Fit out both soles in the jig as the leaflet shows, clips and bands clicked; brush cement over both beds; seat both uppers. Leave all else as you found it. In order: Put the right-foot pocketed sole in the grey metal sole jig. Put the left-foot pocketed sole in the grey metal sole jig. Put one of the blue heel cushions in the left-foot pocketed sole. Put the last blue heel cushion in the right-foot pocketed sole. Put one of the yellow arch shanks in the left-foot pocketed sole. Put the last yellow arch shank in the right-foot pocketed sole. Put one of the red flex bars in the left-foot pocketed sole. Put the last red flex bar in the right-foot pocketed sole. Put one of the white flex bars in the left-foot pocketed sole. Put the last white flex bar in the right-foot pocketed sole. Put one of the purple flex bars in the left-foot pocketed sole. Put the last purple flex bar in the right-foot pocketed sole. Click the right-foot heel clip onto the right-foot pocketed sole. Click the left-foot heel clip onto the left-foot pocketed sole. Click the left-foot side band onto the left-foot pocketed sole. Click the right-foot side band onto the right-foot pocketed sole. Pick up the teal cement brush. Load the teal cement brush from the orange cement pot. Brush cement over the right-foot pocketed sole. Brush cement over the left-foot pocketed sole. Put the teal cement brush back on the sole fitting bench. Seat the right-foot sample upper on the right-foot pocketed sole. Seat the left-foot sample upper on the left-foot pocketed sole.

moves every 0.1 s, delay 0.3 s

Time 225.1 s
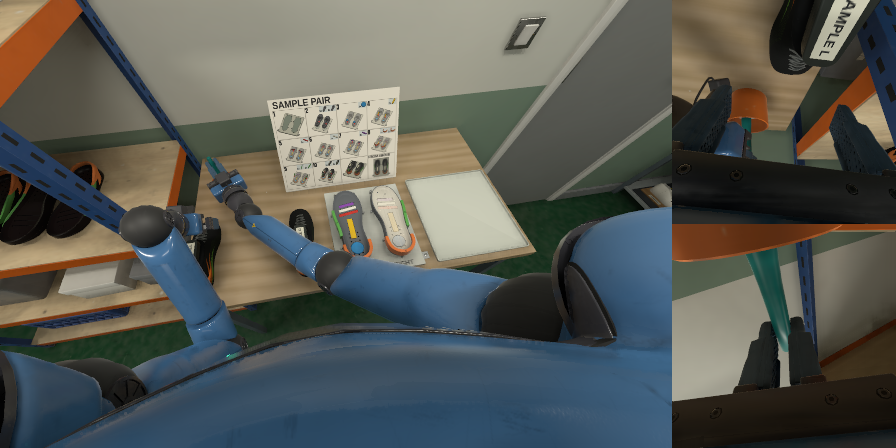C560 R403635385438490578421502438015e503628292 L405641330479585548403487479094e439650252 E490560

R500481499
R500489499
hold
hold
hold
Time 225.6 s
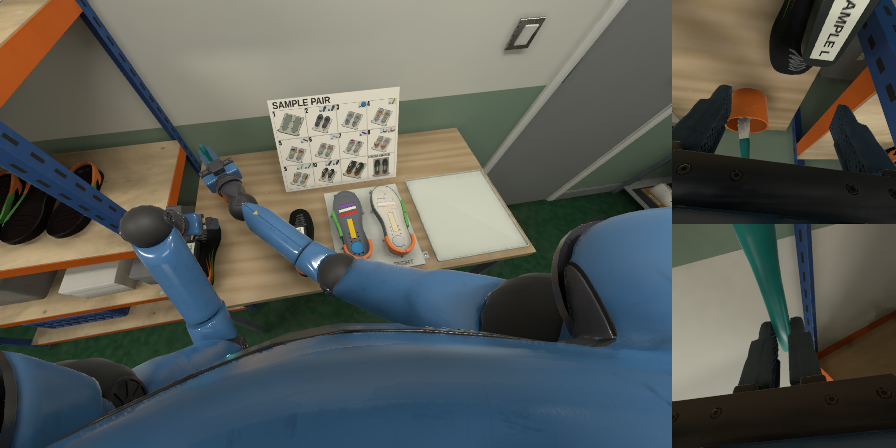C560 R403624385438490578422502438015e503628292 L405641330479585548403487479094e439650252 E490560

hold
hold
hold
hold
hold
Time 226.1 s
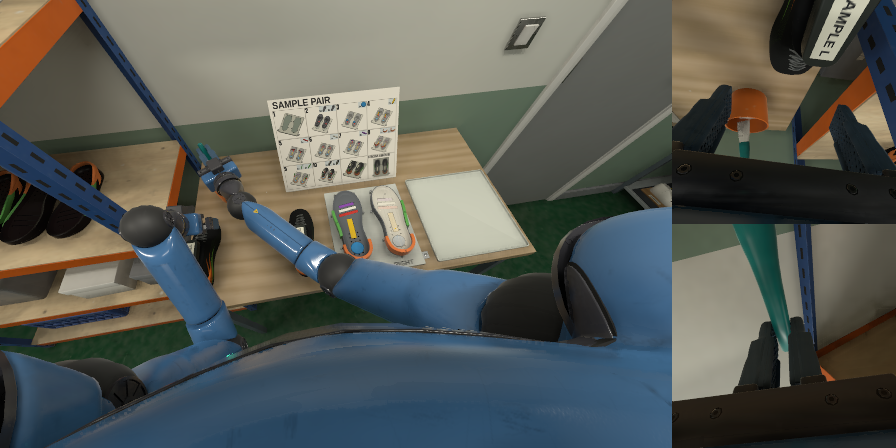C560 R403624385438490578421502438015e503629292 L405641330479585548403487479094e439650252 E490560

hold
hold
hold
hold
hold
